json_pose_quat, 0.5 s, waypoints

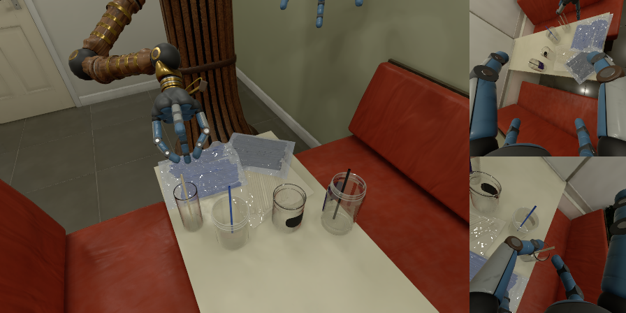R 862 -361 989, 80 -13 -59, -16 -99 0, 30, tips 0 -25 179, 146 0 158, 0 25 179, -146 0 157. L 653 166 1232, 59 -43 -69, -64 -77 -6, 195, tips 0 110 179, 110 0 179, 0 -110 179, -110 0 179. Camera 1419 -443 1461, -70 27 -67, 40 91 -5
{"right": {"position": [0.862, -0.361, 0.989], "rotation": [0.035, 0.888, -0.071, 0.453], "gripper": 0.030, "thumb": [0.000, -0.025, 0.179], "index": [0.146, 0.000, 0.158], "middle": [0.000, 0.025, 0.179], "ring": [-0.146, 0.000, 0.157]}, "left": {"position": [0.653, 0.166, 1.232], "rotation": [0.107, 0.859, -0.324, 0.381], "gripper": 0.195, "thumb": [0.000, 0.110, 0.179], "index": [0.110, 0.000, 0.179], "middle": [0.000, -0.110, 0.179], "ring": [-0.110, 0.000, 0.179]}}

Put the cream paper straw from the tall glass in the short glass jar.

{"right": {"position": [0.849, -0.381, 0.960], "rotation": [0.041, 0.889, -0.082, 0.448], "index": [0.145, 0.000, 0.158]}, "left": {"position": [0.654, 0.166, 1.232], "rotation": [0.106, 0.860, -0.324, 0.381]}}
